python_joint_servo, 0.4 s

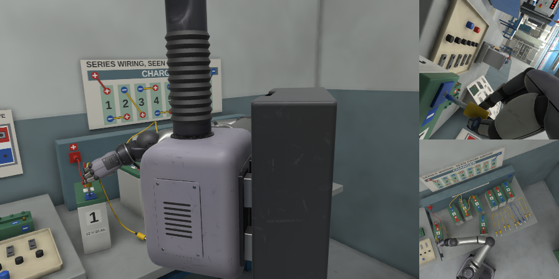R joints 96 101 80 137 -104 -22 -60, 457 -215 219, 86 -13 -49, 15 99 0, 5, tips 14 25 104, 13 49 105, 5 38 52, -8 37 46. Torso joints 704. Base. Camera -119 422 503, 31 -92 -22, -95 -31 -4
arm.servo_j([1.671, 1.755, 1.402, 2.391, -1.810, -0.379, -1.053])
arm.gripper.move(0.005)
arm.move_thumb(0.014, 0.025, 0.104)
arm.move_index(0.013, 0.049, 0.105)
arm.move_middle(0.005, 0.038, 0.052)
arm.move_ring(-0.008, 0.037, 0.046)
torso.move(0.704)
base.move(0.000, 0.000, 0.000)

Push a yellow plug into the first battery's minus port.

arm.servo_j([1.664, 1.756, 1.390, 2.390, -1.827, -0.365, -1.051])
arm.gripper.move(0.000)
arm.move_thumb(0.014, 0.036, 0.101)
arm.move_index(0.015, 0.038, 0.101)
arm.move_ring(-0.008, 0.036, 0.047)
